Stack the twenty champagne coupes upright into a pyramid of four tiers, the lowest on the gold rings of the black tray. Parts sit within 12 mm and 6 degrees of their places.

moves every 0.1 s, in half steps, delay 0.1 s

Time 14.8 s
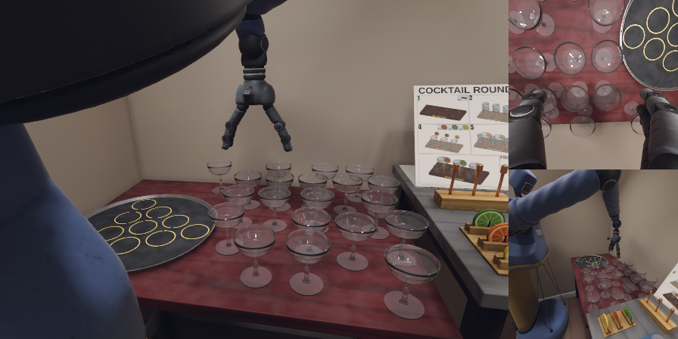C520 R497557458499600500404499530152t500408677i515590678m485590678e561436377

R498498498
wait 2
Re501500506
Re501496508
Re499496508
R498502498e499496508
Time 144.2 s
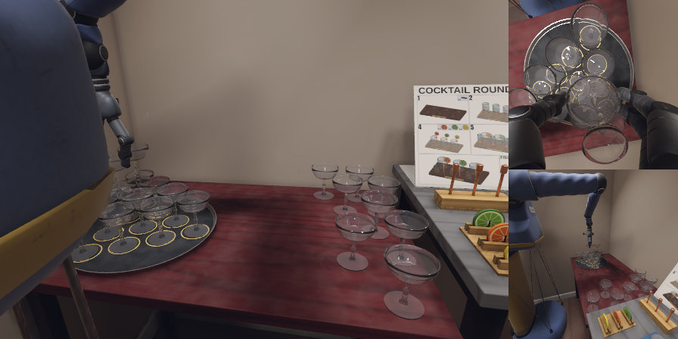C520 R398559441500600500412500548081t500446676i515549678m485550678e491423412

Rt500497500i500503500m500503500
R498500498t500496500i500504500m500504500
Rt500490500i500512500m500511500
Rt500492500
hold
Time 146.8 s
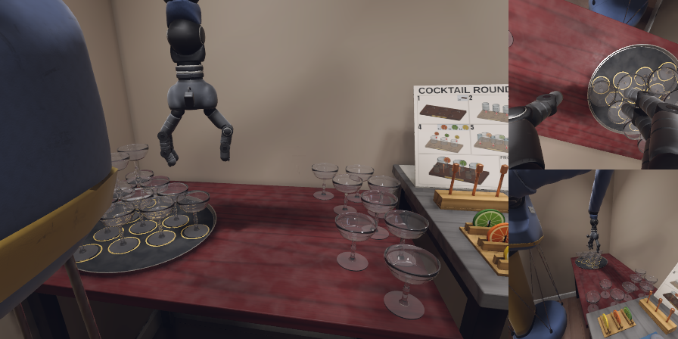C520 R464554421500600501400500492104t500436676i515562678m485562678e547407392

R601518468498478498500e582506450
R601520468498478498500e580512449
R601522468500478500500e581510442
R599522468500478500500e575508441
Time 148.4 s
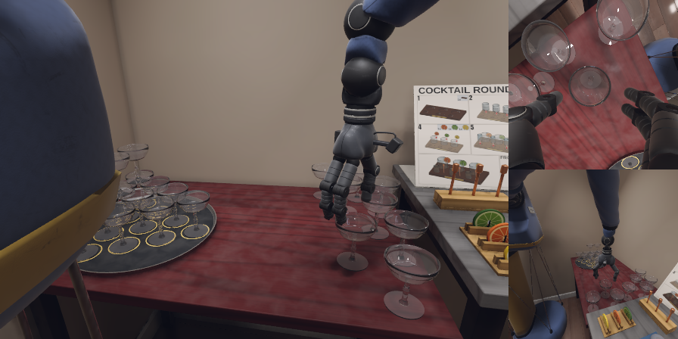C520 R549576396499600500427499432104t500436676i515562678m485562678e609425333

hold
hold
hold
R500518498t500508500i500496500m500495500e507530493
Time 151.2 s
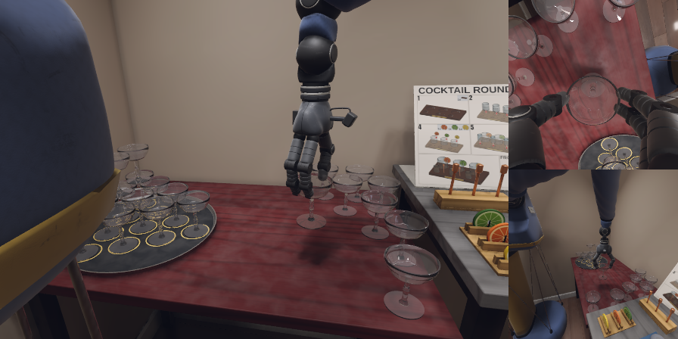C520 R526565406500600500442500419080t500447677i515549678m485549678e602433347

R402478538500484500500e440492579
R402478538500484502500e437490573
R404478537500486502500e431476572
R404478537502486500500e427472571
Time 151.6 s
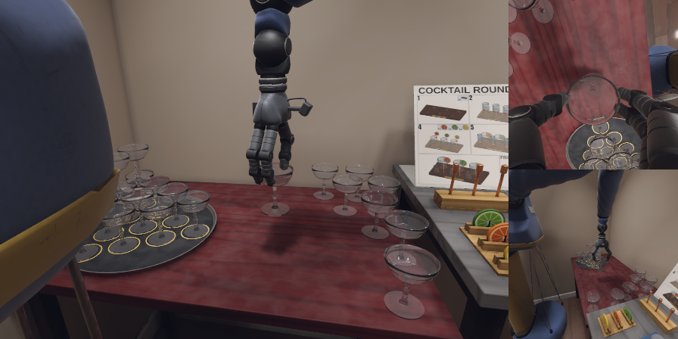C520 R505560415500600500452500412079t500447677i515549678m485549678e588430365

R402478538502484500500e426482567
R404480535500484500500e426494563
R404478537500486502500e427490557
R402478538500486502500
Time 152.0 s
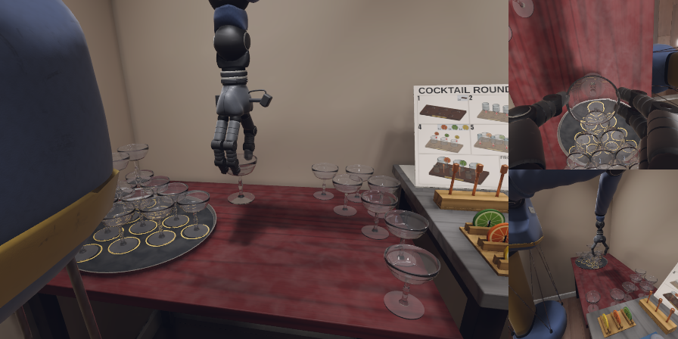C520 R484557423501600500462500407079t500447677i515549678m485549678e571425381

R404478537502484500500
R404478537502484500500
R402480538500486500500e419492545
R402480538500486502500e415492542
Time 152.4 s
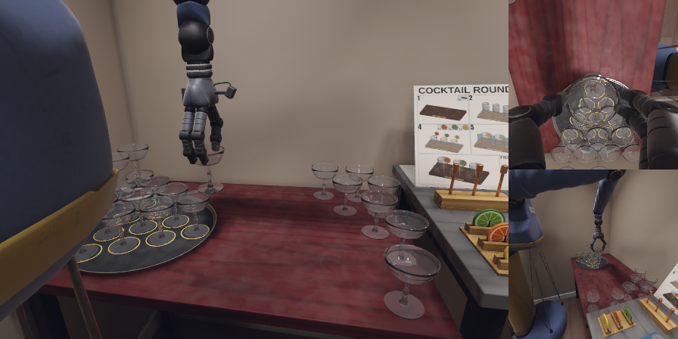C520 R463553432500600500473500404079t500447677i515549678m485549678e553423393

R402478538502484500500
R404480535502484500500
R404482537502486502500
R408490537500486502500
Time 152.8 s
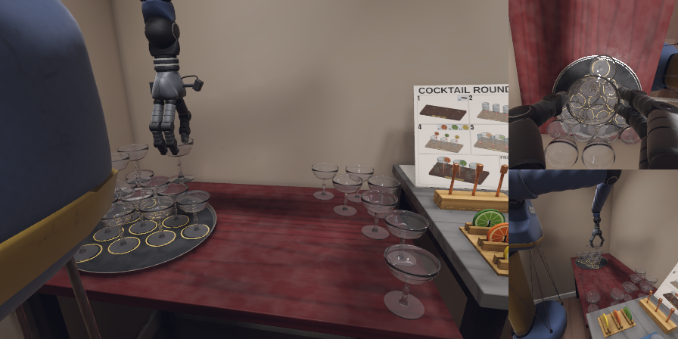C520 R442549441500600500484500401079t500447677i515549678m485549678e533421402

R416498532500486500500e415502526
R435514523502488500500
R456522514
R481516507502498500500
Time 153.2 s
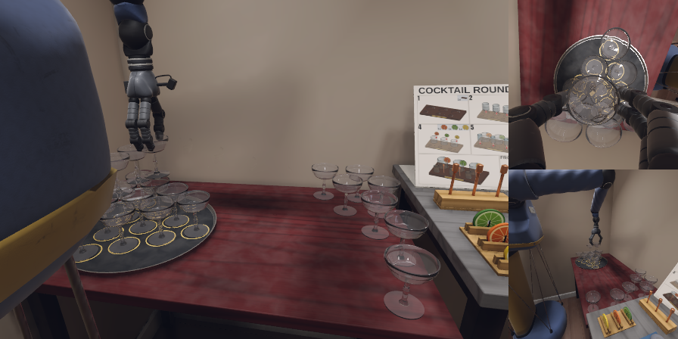C520 R424549448500600499495499400079t500447677i515549678m485549678e515421408

R494504501
hold
hold
R497508496
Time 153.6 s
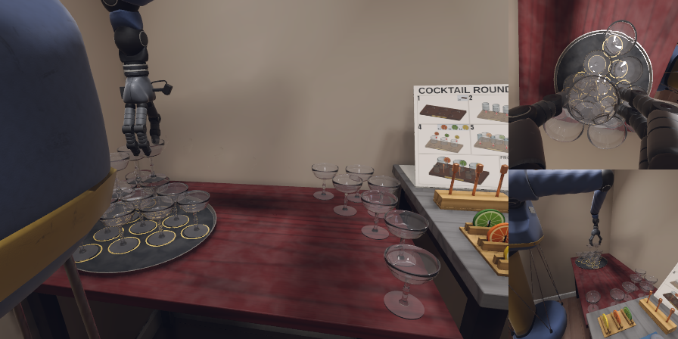C520 R422552449500600500496500400079t500447677i515549678m485549678e513423409

R497522496
R497528496
R500524498
R500516498
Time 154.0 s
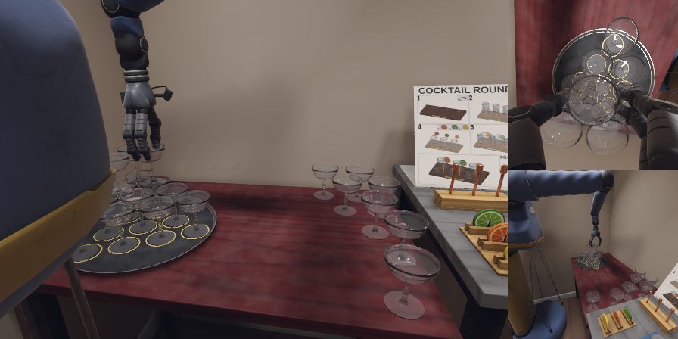C520 R422556449500600500496500400079t500447677i515549678m485549678e512426409

R498508498
R498502498500498500500
hold
hold
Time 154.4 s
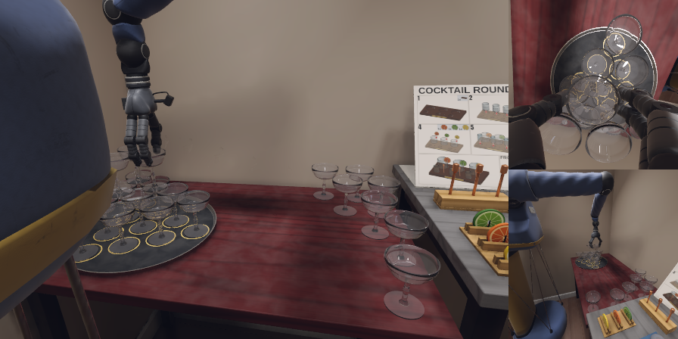C520 R422559449500600500496500400079t500447677i515549678m485549678e512428410

Rt500508500i500494500m500493500
Rt500503500i500498500m500498500
Rt500499500i500501500m500501500
Rt500498500i500502500m500502500
Rt500497500i500503500m500503500
Rt500496500i500504500m500504500
Rt500489500i500512500m500512500
Rt500492500
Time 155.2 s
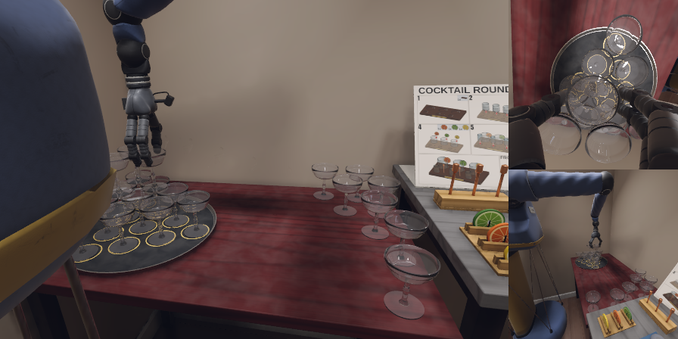C520 R422559449500600500496500400086t500443677i515552678m485552678e512428410

Rt500495500m500508500
hold
hold
hold
R498494498
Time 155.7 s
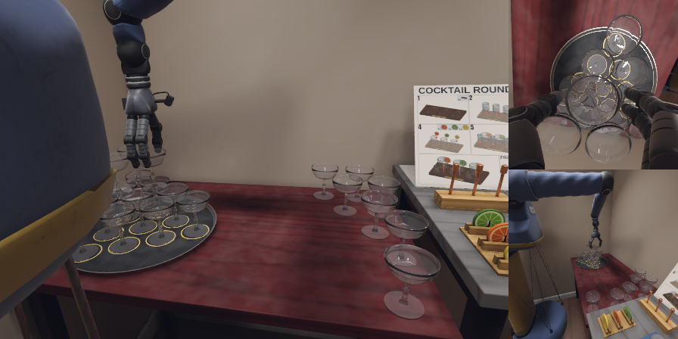C520 R422559449500600500496500400104t500436677i515562678m485562678e512428410

R497476496
R500452498500502500500
R510434501500510500500
R527428506500518500500e530458486
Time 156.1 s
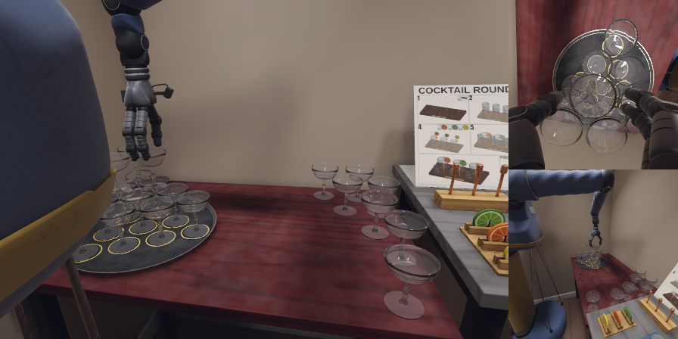C520 R422552449500600500495500400104t500436677i515562678m485562678e513425409

R557446516500522500500
R582470523500522500500
R592494526498522500500
R595508527500524500500
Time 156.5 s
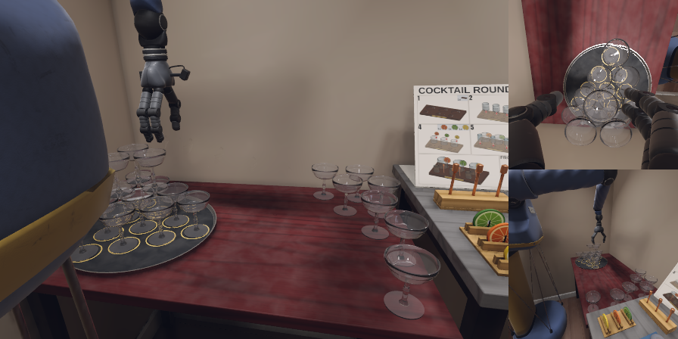C520 R437543453500600500479500402104t500436677i515562678m485562678e524419405

R592518526500524498500
R592520526500522498500e552518483
R592522526500522500500e554518480
R592520526502524500500e556520478
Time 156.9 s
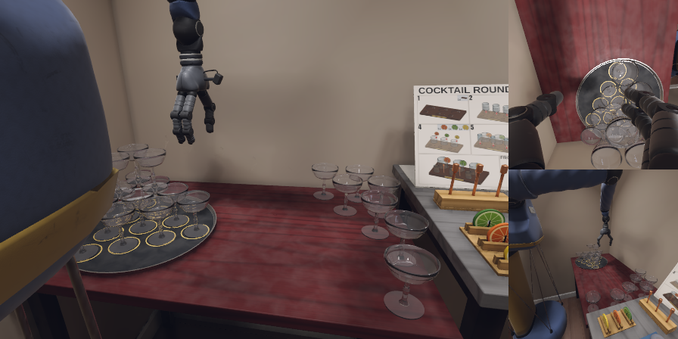C520 R458547459500600500462500408104t500436677i515562678m485562678e538422400

R594520525502524500500e552522479
R594522525500522498500
R592522526500522498500
R592520526502524500500
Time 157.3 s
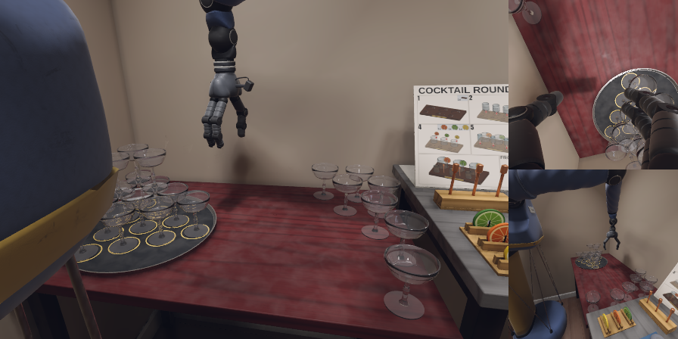C520 R479553465500600499446499416104t500436677i515562678m485562678e550425395

R592520526502524500500
R594520525500524498500e530518484
R592520526500522498500
R593520528502524500500
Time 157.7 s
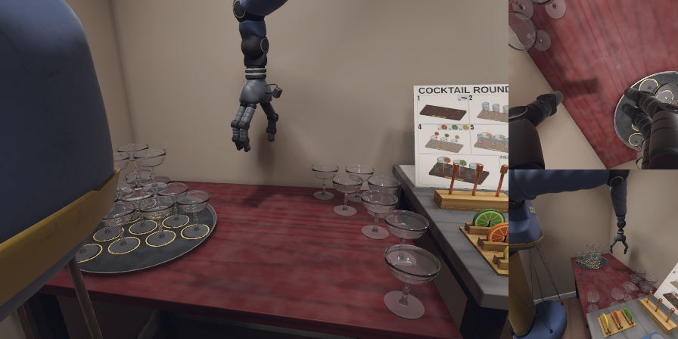C520 R500558471500600499432499427104t500436677i515562678m485562678e559430391

R590520526502524500500
R592520526502522498500
R592520526502522498500
R592520526502524500500e509522495
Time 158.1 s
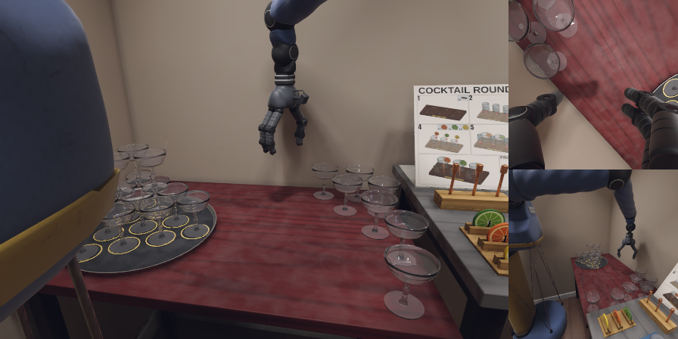C520 R521563477500600499420499440104t500436677i515562678m485562678e565435387

R592522526502524500500
R590524524502522498500
R584530523502522498500
R576536522502522498500
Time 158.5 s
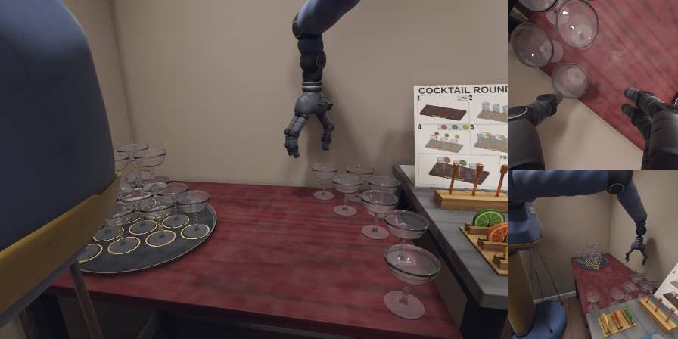C520 R542569483499600500411499455104t500436677i515562678m485562678e568439385

R555538515502518498500
R533536508502512500500
R512520502
hold
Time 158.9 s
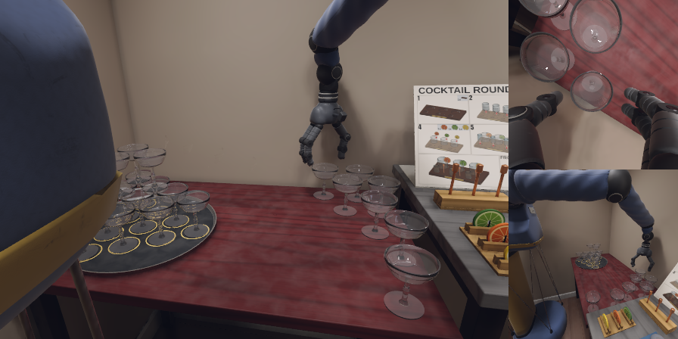C520 R553578486499600500406499466104t500436677i515562678m485562678e567447386

R496494499500500498500
hold
hold
R500520500t500506500i500496500m500496500
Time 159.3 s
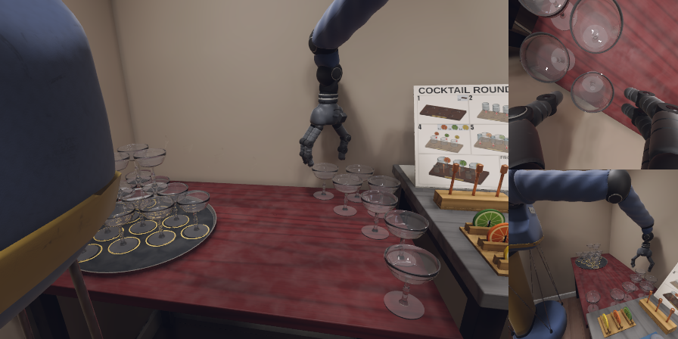C520 R553578486500600500406500466104t500436677i515562678m485562678e567448386

R502540500i500495500
R500542498i500495500m500495500
R500530498i500495500m500495500
R498514498i500495500m500495500
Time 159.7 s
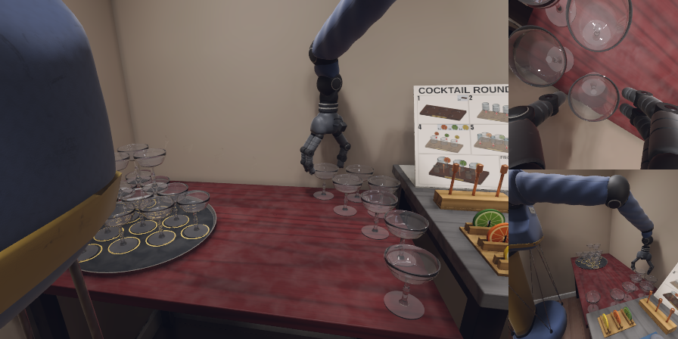C520 R554586487500600499406500466094t500442677i515558678m485558678e565452387

R497502496t500501500i500495500m500495500
Rt500502500i500495500m500495500
Rt500503500i500495500m500495500
Rt500503500i500495500m500495500
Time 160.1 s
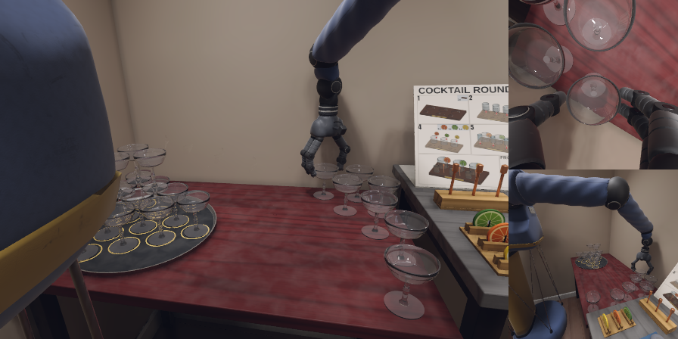C520 R554587486500600500406500466086t500443677i515552678m485552678e565454387

Rt500504500i500495500m500495500
Rt500504500i500495500m500501500
Rt500501500i500499500m500499500
Rt500505500i500497500m500496500
Rt500509499i500494499m500492499
Rt500511499i500492499m500492499
R496492499t500511499i500491499m500492499
R496474499t500511499m500491499
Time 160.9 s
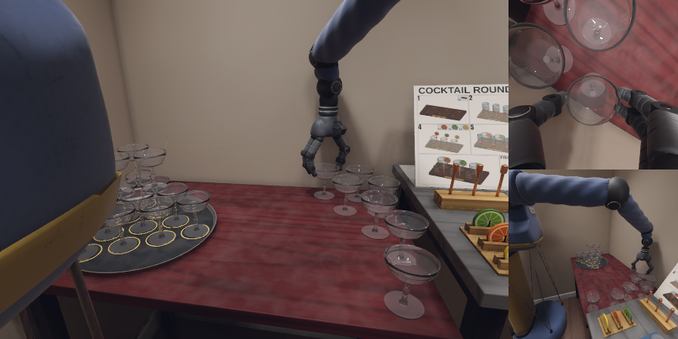C520 R554588486500600500406500466080t500446677i515549678m485549678e565454387

R495452497e498474502
R491430493
R481416491
R455422478500498500500
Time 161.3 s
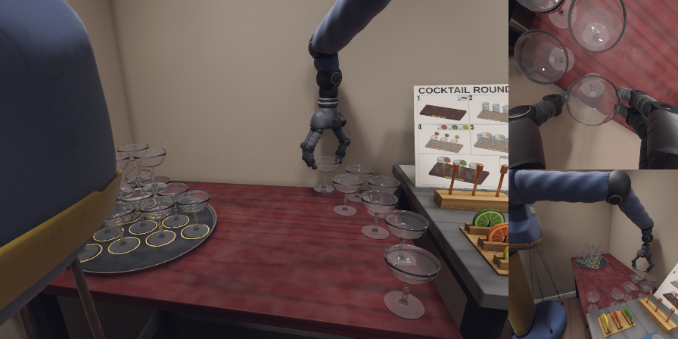C520 R553579486500600500406500466080t500447676i515548678m485549678e567447386

R429432467
R416446459498498500500
R405456459498496500500e498478500
R403462457e494480503
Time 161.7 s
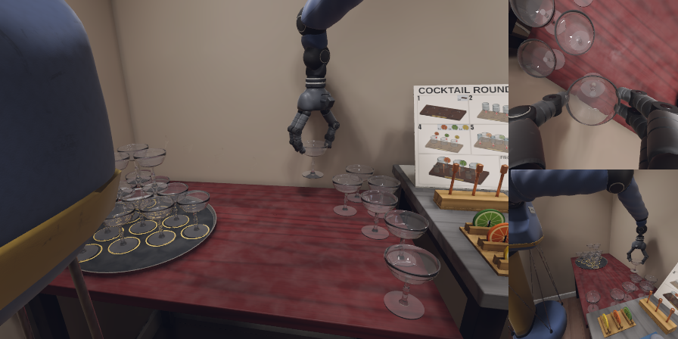C520 R540564480500600501406501465080t500447676i515548678m485549678e571438382

R405464457498498500500e489484508
R405462457e489486508
R403460457498498502500e487480508
R405464455498498500500e472460516
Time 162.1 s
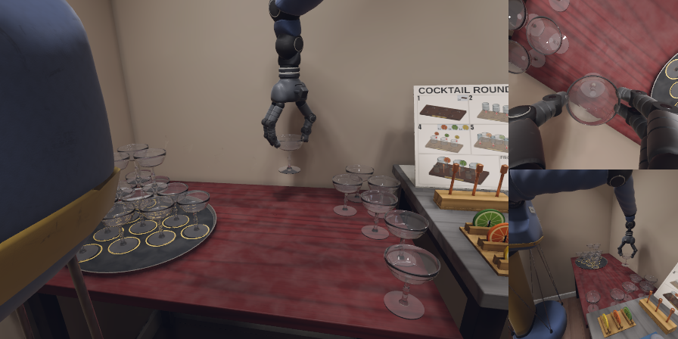C520 R519556471501600501407501463080t500447676i515548678m485549678e571433382

R403462457498496500500e466454519
R405460457
R405462457
R405462457498498500500e468482519
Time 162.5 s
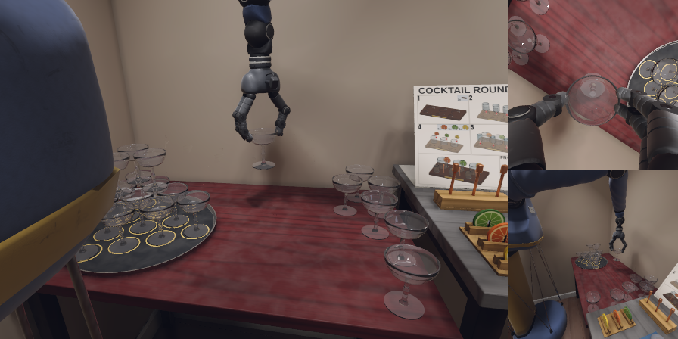C520 R499549462501600501408501461080t500447676i515548678m485549678e565424385

R405462457e454452520
R403462459500498502500e450452521
R405462457500496500500e456470520
R405462455e460482520
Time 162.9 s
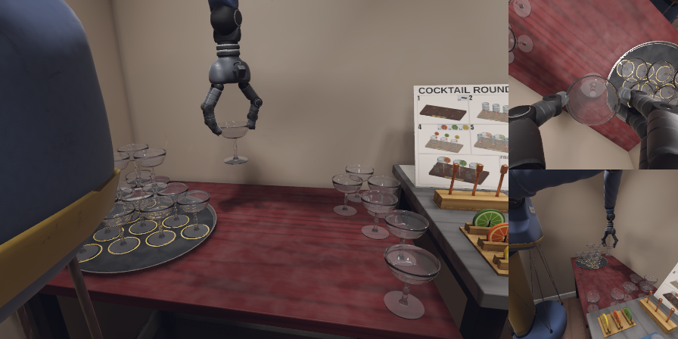C520 R478541453501600501408501460080t500447676i515548678m485549678e557416389

R405460457498498502500e456484520
R407462458498498502500e442464520
R405462459e432446518
R403460455498498500500e434456517
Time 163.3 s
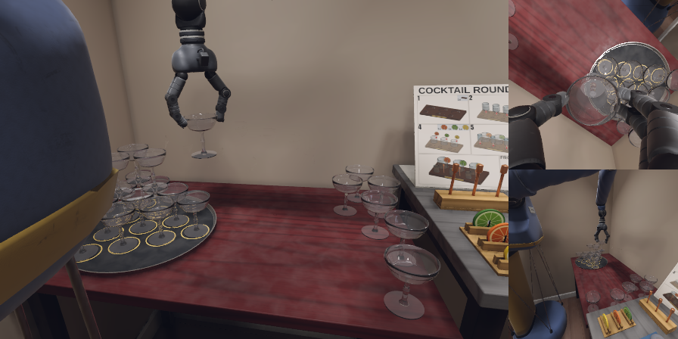C520 R458533444500600501409500458080t500447676i515548678m485549678e546409393

R405460455e440476518
R407462456500496500500e442484518
R407468458e440488518
R409484458e438498521
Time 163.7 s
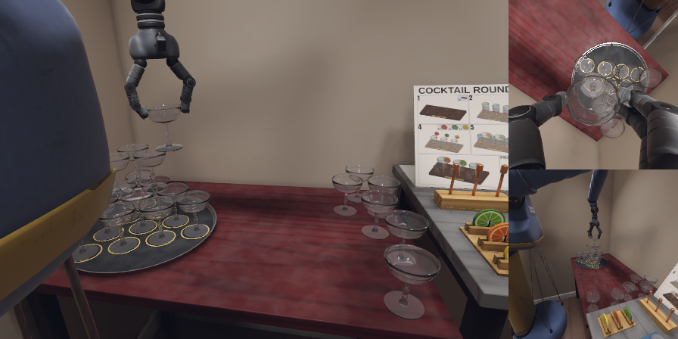C520 R437525434501600501410501457080t500447676i515548678m485549678e531401397

R414506461498498500500e439512525
R438548472e451538527
R461584483500498502500e467558527
R483596492500496502500
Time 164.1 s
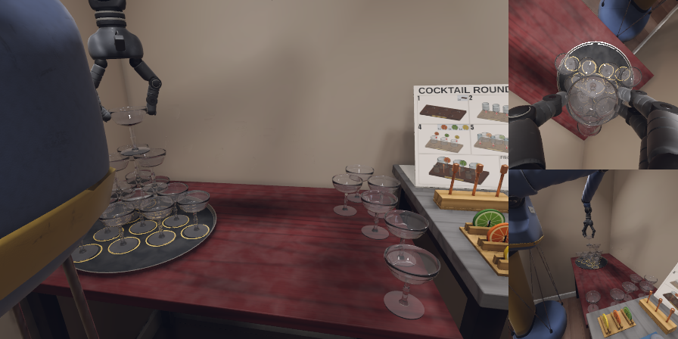C520 R420528427501600500410501455080t500447676i515548678m485549678e517403403

R493590495
R495574495
R495554497
R498528498
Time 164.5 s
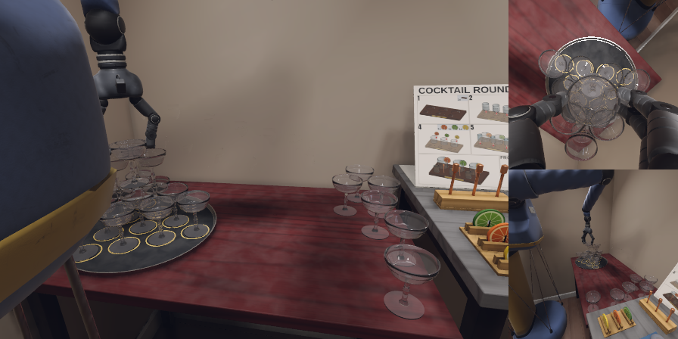C520 R418548426500600500411500454080t500447676i515548678m485549678e514416407

R498506498
hold
hold
R496510499
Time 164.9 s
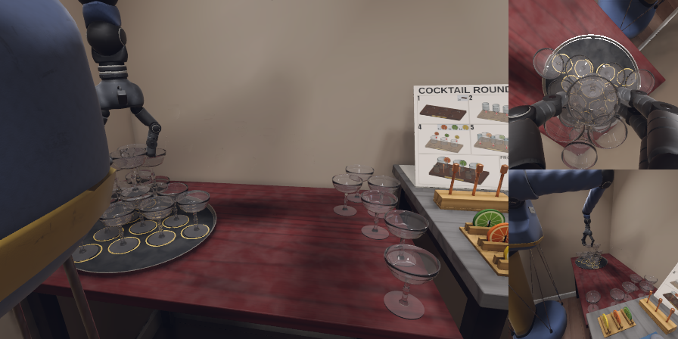C520 R418552425500600500411500454080t500447676i515548678m485549678e513419408

R494524497e491516505
R495528497
R498524498
R500518498
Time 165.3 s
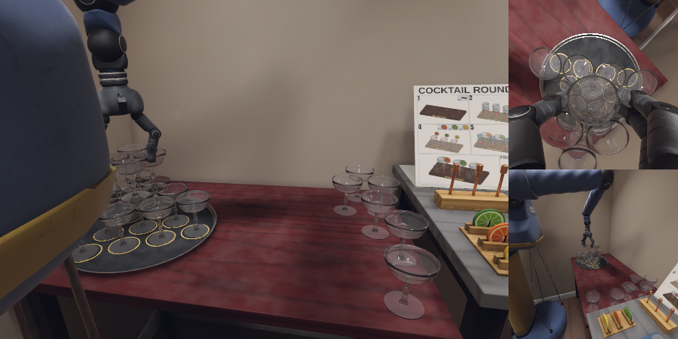C520 R417556425500600500411500454080t500447676i515548678m485549678e512422409

R498508498
R498500498
hold
hold
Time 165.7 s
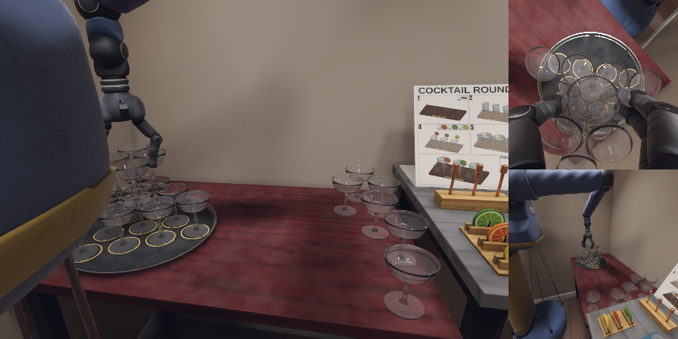C520 R417559425500600500411500454079t500447676i515548678m485549678e512424409

R498500498t500508500i500493500m500494500
Rt500503500i500498500m500498500
Rt500499500i500501500m500501500
Rt500498500i500502500m500502500
Rt500497500i500504500m500503500
Rt500496500i500505500m500504500
Rt500490500i500512500m500512500
Rt500493500
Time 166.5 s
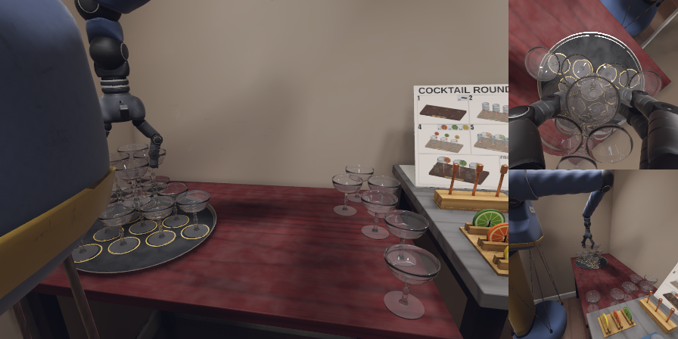C520 R417560425500600500411500454086t500443677i515552678m485552678e512424409

Rm500508500
hold
hold
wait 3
R498494498
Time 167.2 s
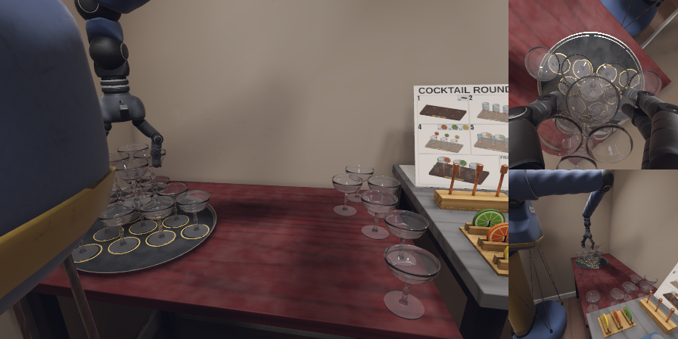C520 R417560425500600500411500454103t500436677i515562678m485562678e512424409

R498474498
R500452498500498500500
R510436501500490500500
R529430504500482498500e528446482
